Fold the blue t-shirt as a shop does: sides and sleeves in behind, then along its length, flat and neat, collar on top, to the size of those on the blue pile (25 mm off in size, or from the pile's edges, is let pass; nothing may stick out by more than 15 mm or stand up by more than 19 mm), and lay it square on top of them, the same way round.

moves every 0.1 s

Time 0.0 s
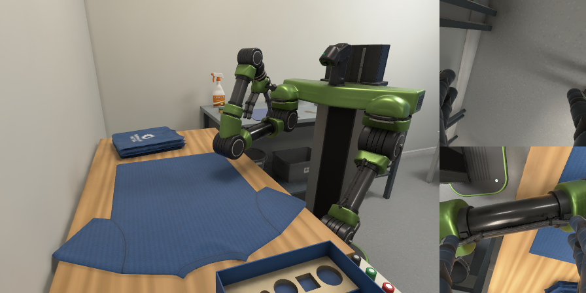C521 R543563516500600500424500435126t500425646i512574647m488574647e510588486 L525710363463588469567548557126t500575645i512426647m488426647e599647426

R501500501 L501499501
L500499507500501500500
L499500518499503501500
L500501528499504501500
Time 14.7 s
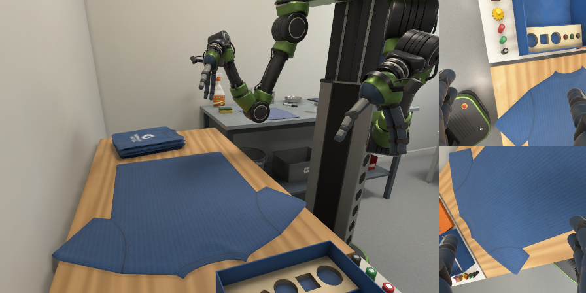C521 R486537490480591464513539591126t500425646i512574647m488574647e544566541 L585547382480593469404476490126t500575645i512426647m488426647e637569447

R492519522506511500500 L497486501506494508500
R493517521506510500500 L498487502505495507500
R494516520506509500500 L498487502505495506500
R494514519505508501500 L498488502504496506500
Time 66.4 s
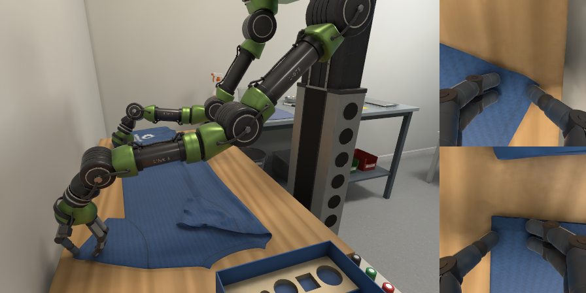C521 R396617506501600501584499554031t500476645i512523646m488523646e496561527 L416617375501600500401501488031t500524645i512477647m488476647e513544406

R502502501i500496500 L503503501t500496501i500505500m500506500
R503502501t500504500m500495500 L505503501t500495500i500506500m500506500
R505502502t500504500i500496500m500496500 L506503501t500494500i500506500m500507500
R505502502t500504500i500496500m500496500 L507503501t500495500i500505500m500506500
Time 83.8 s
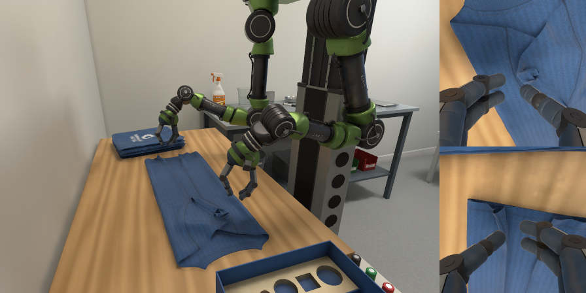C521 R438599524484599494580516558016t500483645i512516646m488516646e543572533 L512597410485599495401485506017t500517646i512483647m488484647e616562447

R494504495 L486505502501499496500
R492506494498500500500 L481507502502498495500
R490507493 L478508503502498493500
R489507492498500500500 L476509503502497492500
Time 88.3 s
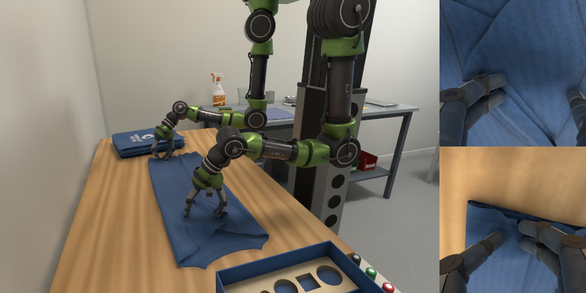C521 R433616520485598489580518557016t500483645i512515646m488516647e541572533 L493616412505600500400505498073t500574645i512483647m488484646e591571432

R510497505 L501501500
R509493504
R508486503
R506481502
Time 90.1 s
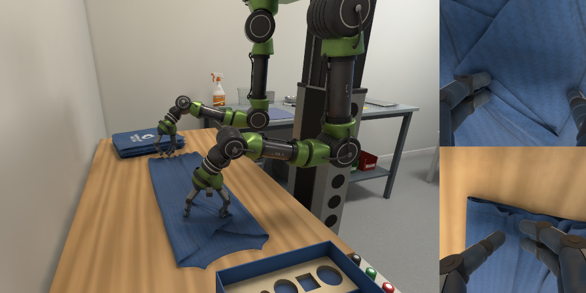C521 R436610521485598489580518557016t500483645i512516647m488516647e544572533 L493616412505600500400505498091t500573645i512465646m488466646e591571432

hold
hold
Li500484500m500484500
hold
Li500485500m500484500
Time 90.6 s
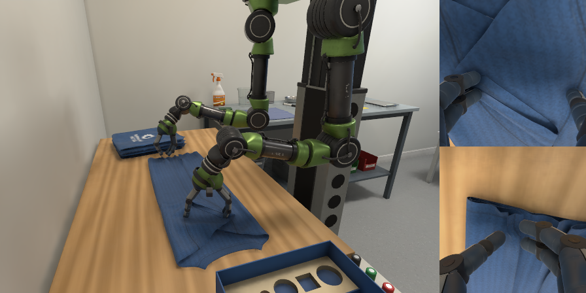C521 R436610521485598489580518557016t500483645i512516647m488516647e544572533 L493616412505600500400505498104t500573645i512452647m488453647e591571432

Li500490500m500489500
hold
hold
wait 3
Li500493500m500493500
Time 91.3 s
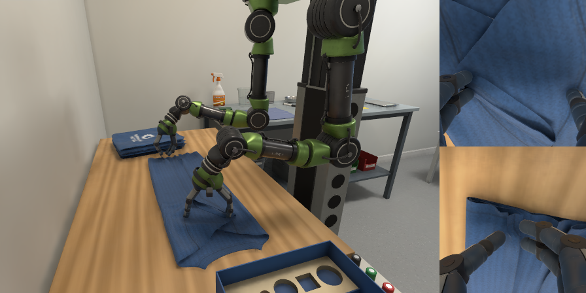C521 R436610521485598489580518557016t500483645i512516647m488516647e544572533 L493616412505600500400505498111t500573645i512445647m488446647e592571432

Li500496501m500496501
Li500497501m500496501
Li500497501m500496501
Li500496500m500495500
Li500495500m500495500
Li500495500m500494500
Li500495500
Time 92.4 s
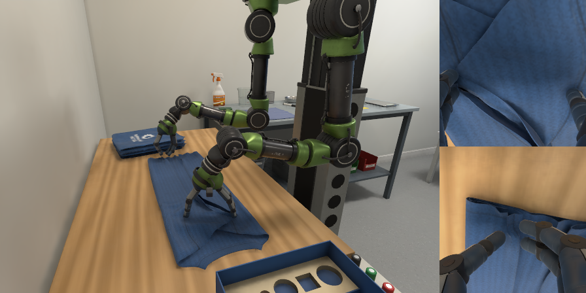C521 R436610521485598489580518557016t500483645i512516647m488516647e544572533 L493616412504600500400505498126t500573645i512428647m488427647e592571432

Li500495499m500496499
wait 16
L501500500500500500500
L501499500500500502500
L502498501500500505500
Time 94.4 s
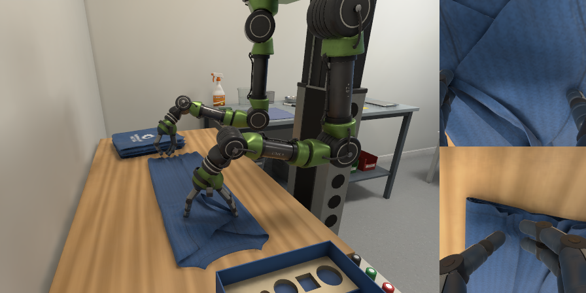C521 R436610521485598489580518557016t500483645i512516647m488516647e544572533 L493616412504600500400504498126t500574645i512424646m488424646e592571432

L504497501500500506500
L507497502500500506500
L509497503
L510497504
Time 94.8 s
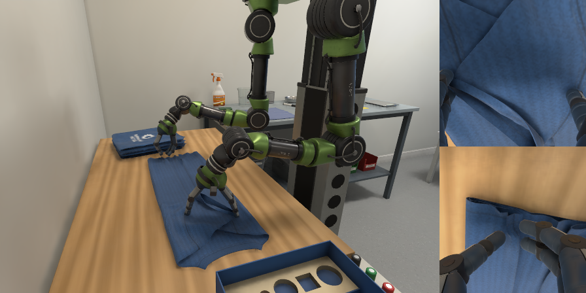C521 R436610521485598489580518557016t500483645i512516647m488516647e544572533 L495615413498600500400498498126t500573645i512424646m488424646e596570434

L510497505500502499500
L509496505499505496500
L510494505499508492500
L510493506499510490500
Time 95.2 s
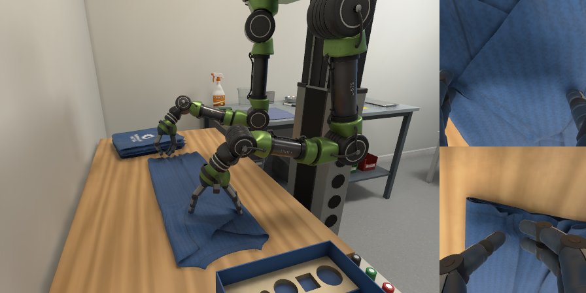C521 R436610521485598489580518557016t500483645i512516647m488516647e544572533 L497614414501600500400501502126t500573645i512424646m488424646e598570434

L511494507500513491500
L512496508500514494500
L513497509500516497500
L514498510500516498500
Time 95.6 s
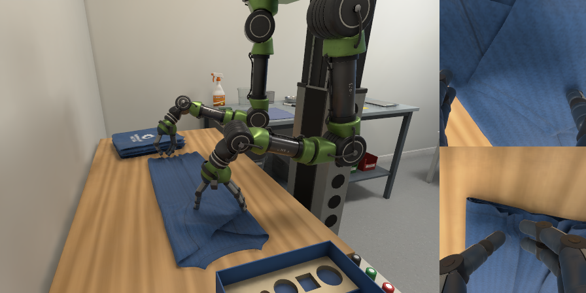C521 R436610521485598490580518557016t500483645i512516647m488516647e544572533 L501613416509600498402509516126t500573645i512424646m488424646e596570433

L514499510500516499500
L513499510500516500500
L513500511500516500500
L512500512500516500500
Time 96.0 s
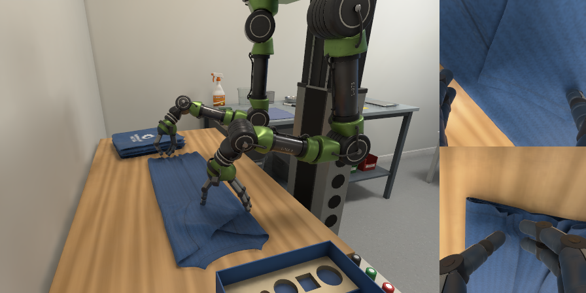C521 R436610521485598489580518557016t500483645i512516647m488516647e544572533 L505613419509600497406510533126t500573645i512424646m488424646e600569434

L512500512500516500500
L512499512500516500500
L512499512500516500500
L512498513500514499500
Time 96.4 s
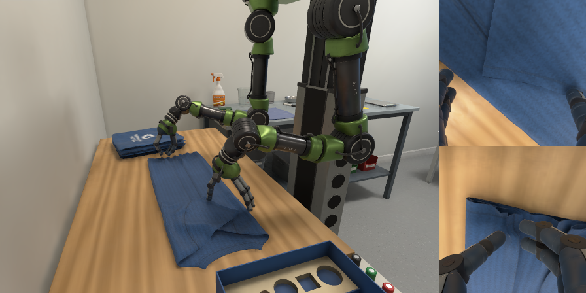C521 R436610521485598489580518557016t500483645i512516647m488516647e544572533 L508613423508600495413510548126t500573645i512424646m488424646e603568434

L511496513500513499500
L510493513500511498500
L508486510500509499500
L506479506501508500500
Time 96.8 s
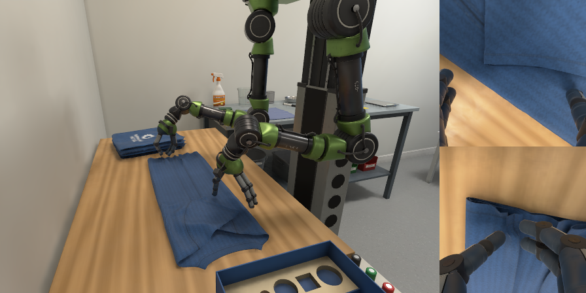C521 R436610521485598489580518557016t500483645i512516647m488516647e544572533 L511611427509599493420511559126t500573645i512424646m488424646e604568433

L503470499502505502500
L499462492503503504500
L496458484503501505500
L494458480503500504500
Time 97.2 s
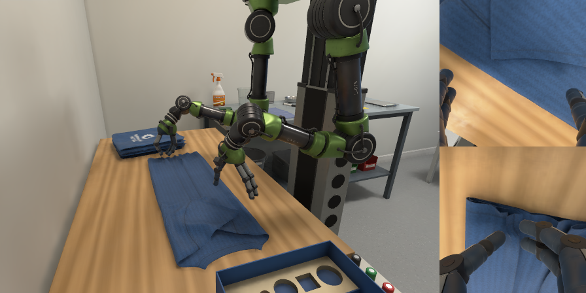C521 R436610521485598489580518557016t500483645i512516647m488516647e544572533 L511602426506600495423508563126t500573645i512424646m488424646e603568434

L495469483503500503500
L498482490
L500492496
L501497499500500500500
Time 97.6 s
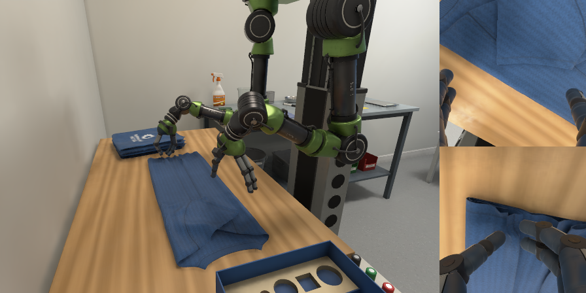C521 R436610521485598489580518557016t500483645i512516647m488516647e544572533 L509593422503600498423503563126t500573645i512424646m488424646e598570435

hold
hold
R501499500
R501495500e500496500 L501496500e500496500
R501489500e500489500 L501489500e500489500
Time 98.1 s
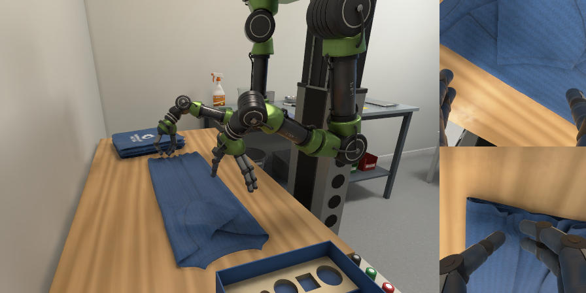C521 R436610521485598489580518557016t500483645i512516647m488516647e544572533 L510592421503600498423504563126t500573645i512424646m488424646e598570435

R501480500e500480500 L501480500e500480500
R501471500e499474500 L501471500e499474500
R501465500e499471500 L501465500e498471499
R501464500e499470500 L501464500e498471499
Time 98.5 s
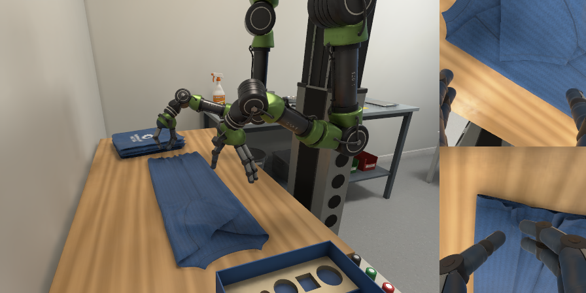C521 R436601521485598489580518557016t500483645i512516647m488516647e544565533 L510584421503600498422504563126t500573645i512424646m488424646e597563435

R501467500e499470500 L501467500e499471500
R501468500e499471500 L501469500e500471500
R501470500e500471500 L501471501e500471500
R501471500e500471500 L501471501e501471500
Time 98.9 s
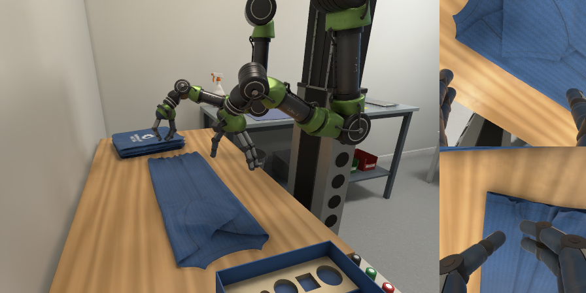C521 R436591521485598490580518557016t500483645i512516647m488516647e543556533 L509574421503600498422504563126t500573645i512424646m488424646e597554435

R501471500e500471500 L501470500e500471500
R501471500e500471500 L501471500e501471500
R502474500e501471500 L501475500e502470501
R501481500e501476500 L501482500e503475501
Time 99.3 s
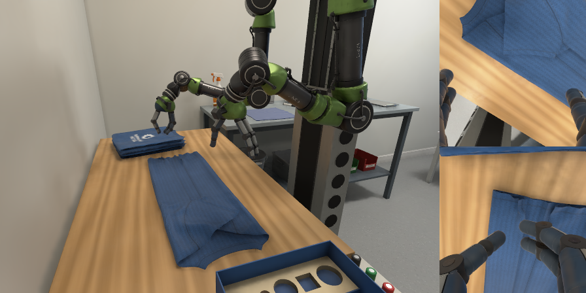C521 R436583521485598490580518557016t500483645i512516647m488516647e543547533 L509566421503600498422504563126t500573645i512424646m488424646e597545435

hold
R501496501
hold
hold
hold
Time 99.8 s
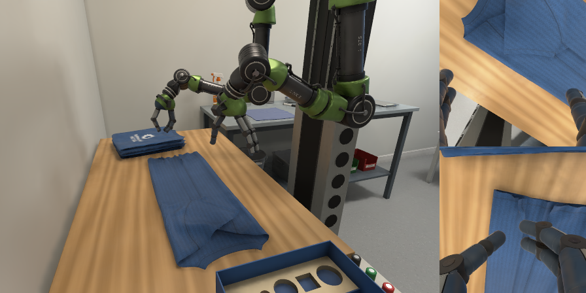C521 R436582521485598489580518557016t500483645i512516647m488516647e544544533 L509564421503600498423504563126t500573645i512424646m488424646e598541435

hold
B501504503
B503516511
B504532522
B506544529
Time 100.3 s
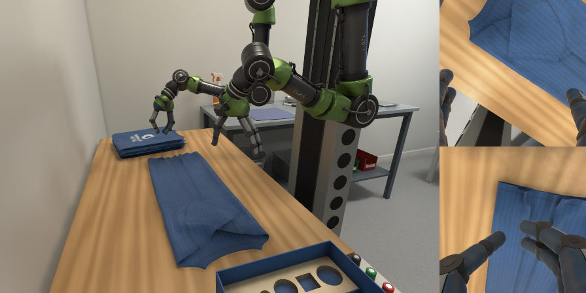C521 R436582513485598488578519560016t500483645i512516647m488516647e544544526 L512564415503600497421504561126t500573645i512424646m488424646e600541430

R503497492 B506547531
B506540526
B503524516
hold
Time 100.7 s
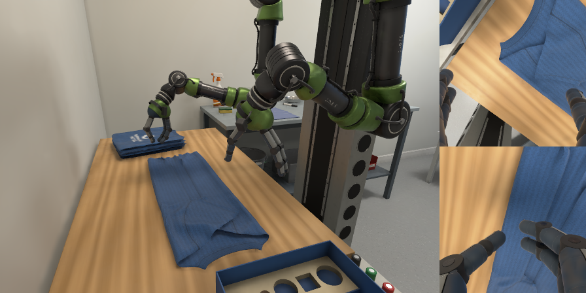C521 R439581483486598489574518565016t500483645i512516647m488516647e544544507 L522565391503600499417503555126t500573645i512424646m488424646e608541416

hold
hold
hold
hold
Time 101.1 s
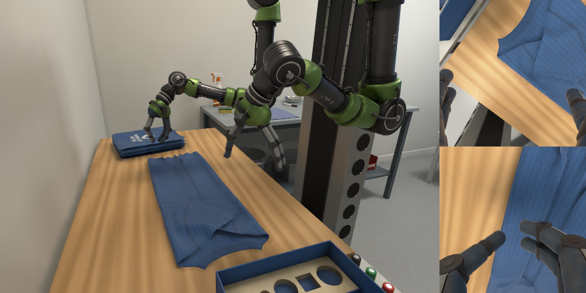C521 R438582487486598487574519565016t500483645i512516647m488516647e544544508 L521564395503600497417504555126t500573645i512424646m488424646e608541416

hold
hold
hold
hold
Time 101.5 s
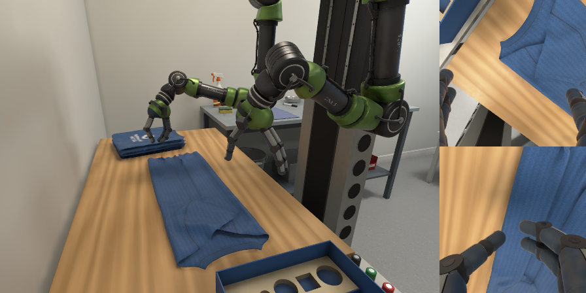C521 R439581484486598488573518565016t500483645i512516647m488516647e544544508 L522564392503600498416503555126t500573645i512424646m488424646e608541416

hold
hold
hold
hold
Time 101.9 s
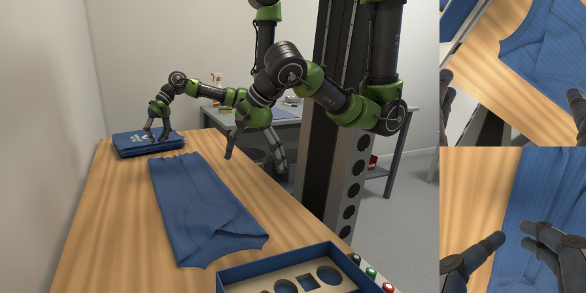C521 R438582485486598488574518565016t500483645i512516647m488516647e544544508 L521564393503600498416504555126t500573645i512424646m488424646e608541416

hold
R500501495500498500500t500492500i500508500m500508500 L501501500500501500500t500491501i500511501m500510501
R498503489500496500500t500490500i500509500m500509500 L501503500499502500500t500487501i500514501m500514501
R496506482501494500500t500492500 L501506500499503500500t500488500i500512500m500512500
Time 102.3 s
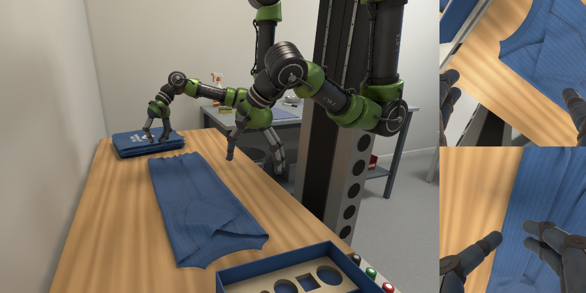C521 R438582483486598488572518566027t500477646i512521647m488521647e544544508 L521564393503600498417504555116t500566646i512433647m488433647e608541416

R495507477501492499500 L502508499499504500500t500490499i500510499m500510499
R495508472501491499500 L502509499500505499500t500490499i500511499m500510499
R495508469501490499500 L502510498500505499500t500489500i500511500m500511500
R496509465501488499500 L502511498499506499500t500488500i500512500m500512500
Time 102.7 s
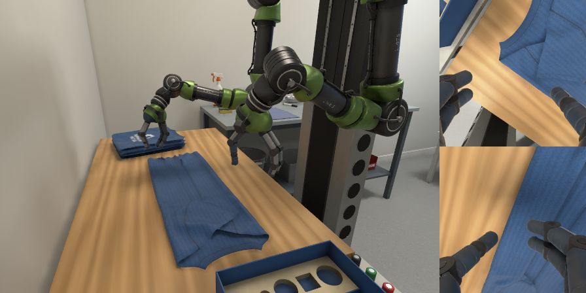C521 R436584476488599488567517573034t500474646i512525647m488525647e539544507 L522567393504600497420505559089t500553645i512447646m488446646e608541416

R496509462502487499500 L502512499499506499500t500488500i500513500m500513500
R498509459502486499500 L502513499499507499500t500489500i500512500m500512500
R499509456502486499500 L502513499500507500500t500488500i500512500m500512500
R501510453502486499500 L502514499500508500500t500488500i500512500m500512500
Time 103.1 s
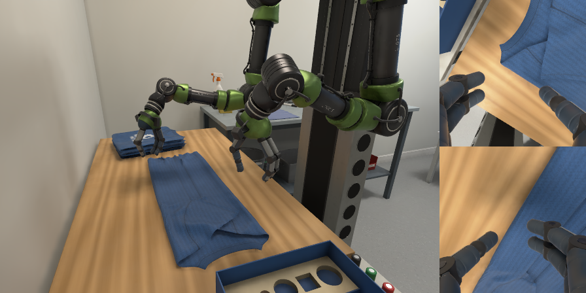C521 R435588463491599489556514582034t500474646i512525647m488525647e533543505 L522571392505600496424506565061t500539646i512461646m488461647e608541416

R502510451502485499500 L503514499500508500500t500488500i500512500m500512500
R504510448502484499500 L503515499500508500500t500495500i500510500m500510500
R506509447502483499500 L503515499500508499500t500496500i500505500m500505500
R509509445502483499500 L503516500500509500500t500497500i500501500m500501500
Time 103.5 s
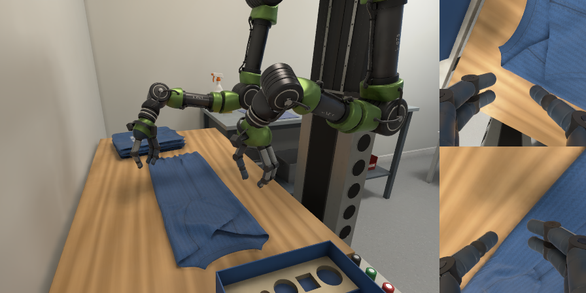C521 R436591448494599491541511590034t500474646i512525647m488525647e526542502 L522576392504600496430506571039t500529646i512473647m488473647e608541417

R512508444502483499500 L502516500500509500500t500493498i500503499m500503499
R515508443501483500500 L503516501500509500500t500498500i500502500m500502500
R517507442501483500500 L503516501500509500500t500501500i500501500
R520507442502483500500 L503516501501508500500
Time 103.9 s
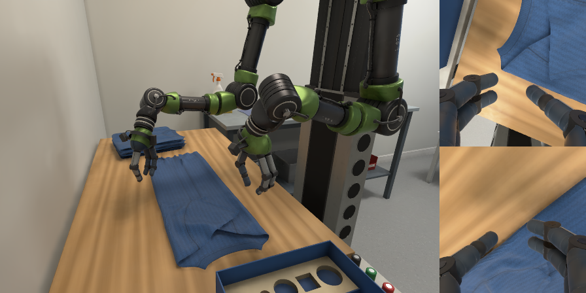C521 R440594430496600492524508597035t500474646i512525647m488525647e521541496 L523581392504600495437506577034t500525645i512475646m488475646e608541417

R522506442502483499500 L503516501501508500500
R525505444502483499500 L503516501501508501500
R528504445502483499500 L503515502501509501500
R530503447502483500500 L503515502501508501500
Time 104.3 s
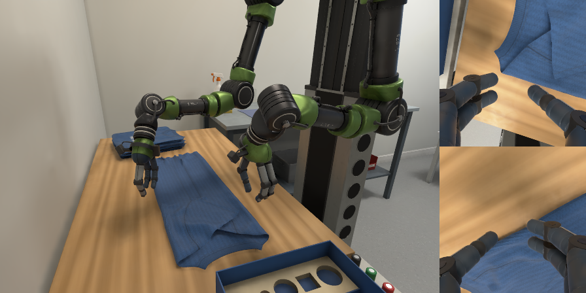C521 R447596413498600495507505600035t500474646i512525647m488525647e516538488 L524586392504600496444505583035t500527645i512475646m488475647e608541418

R532503449502483500500 L503514502501508501500
R533503451502484500500 L503514503501508501500
R534502454501485499500 L503513503501507501500
R534501456501486500500 L503513503502507501500
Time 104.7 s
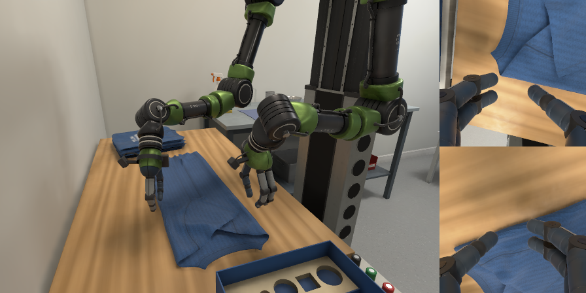C521 R457597397499600497489503599035t500474646i512525647m488525647e514535479 L524591393502600497451504587035t500527645i512475646m488475647e609541418

R535501460501486500500 L503512503502506501500
R534500463501487500500 L502511503502506501500
R533500466501487500500 L502511503501506501500
R531500470501489499500 L502510503501505501500
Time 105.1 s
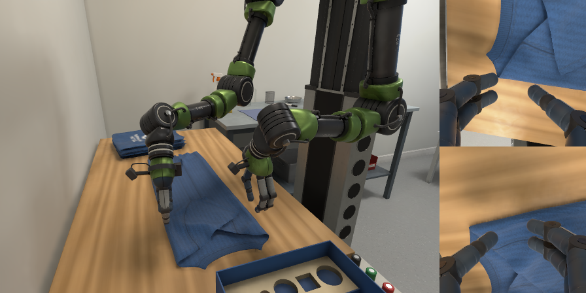C521 R467598385499600499475501597035t500474646i512525647m488525647e514532472 L525594393501600499457502590035t500527645i512475646m488475647e608541418

R529499473501490500500 L502509503501505501500
R526499477501491500500 L502507503501504501500
R523499481501492500500 L502506503501504501500
R517499488
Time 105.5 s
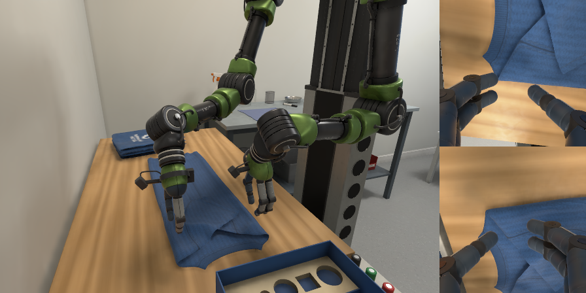C521 R476598377499600500465500594035t500474646i512525647m488525647e515530466 L525597394500600500462500592035t500527645i512475646m488475647e608541418

hold
hold
hold
hold
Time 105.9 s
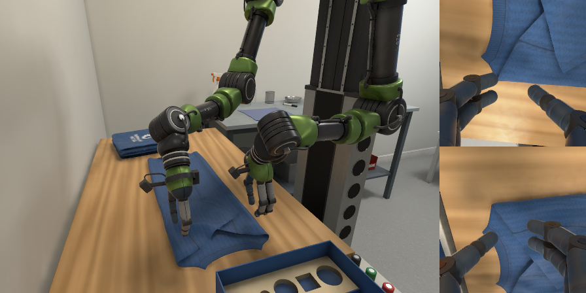C521 R478598375500600500463500593035t500474646i512525647m488525647e516529465 L525598394500600500463500593035t500527645i512475646m488475647e608541418

hold
hold
R500499501 L501499502
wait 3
R501511501 L500511501500499500500
R502522501501499500500 L499523501
